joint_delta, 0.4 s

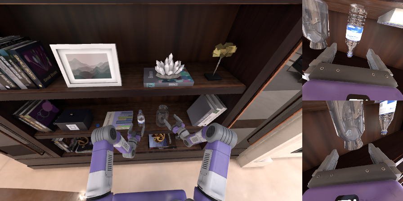R joints 21 53 -3 107 -53 -70 0, 608 -190 188, 88 47 0, -47 88 0, 94. L joints 2 69 -5 112 -17 -87 -15, 590 84 122, 97 -24 0, 24 97 0, 94. Torso joints 260. Camera 53 -4 906, 74 -3 -67, -5 -100 0

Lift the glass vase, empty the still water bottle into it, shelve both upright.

done
